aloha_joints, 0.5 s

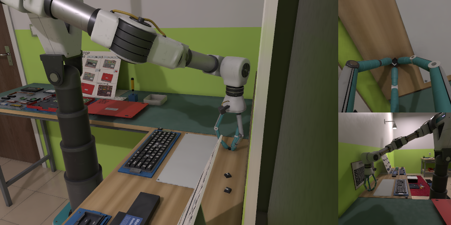R joints 66 6 -95 61 72 -73 -64, 635 28 8, 0 0 -100, -54 84 0, 16, tips 0 -14 199, 13 7 199, -13 7 199. Torso joints 487. Base. Camera 628 -825 474, -24 90 -37, 97 25 -3
[1.159, 0.099, -1.654, 1.060, 1.253, -1.266, -1.115, 0.09, 0.000, -0.014, 0.199, 0.013, 0.007, 0.199, -0.013, 0.007, 0.199, 0.487, 0.000, 0.000, 0.000]

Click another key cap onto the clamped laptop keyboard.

[1.169, 0.126, -1.651, 1.115, 1.252, -1.282, -1.108, 0.00, 0.000, -0.012, 0.199, 0.010, 0.005, 0.198, -0.009, 0.006, 0.198, 0.487, 0.000, 0.000, 0.000]
